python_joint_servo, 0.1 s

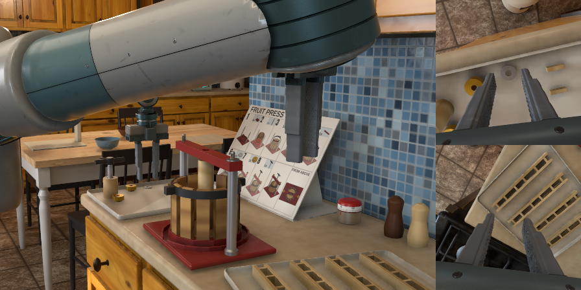R joints 116 61 -96 115 -72 99 -58, 503 -346 288, 0 0 -100, 92 39 0, 44. L joints 89 63 -101 80 92 -78 -78, 624 540 45, 0 0 -100, 100 -9 0, 40. Torso joints 779. Base. Camera -26 -955 443, 51 84 -18, 85 -52 1
right.servo_j([2.021, 1.068, -1.680, 2.014, -1.256, 1.733, -1.012])
right.gripper.move(0.044)
left.servo_j([1.558, 1.094, -1.769, 1.397, 1.601, -1.359, -1.356])
left.gripper.move(0.040)
torso.move(0.779)
base.move(0.000, 0.000, 0.000)

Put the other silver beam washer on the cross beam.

left.servo_j([1.548, 1.091, -1.770, 1.394, 1.599, -1.349, -1.355])
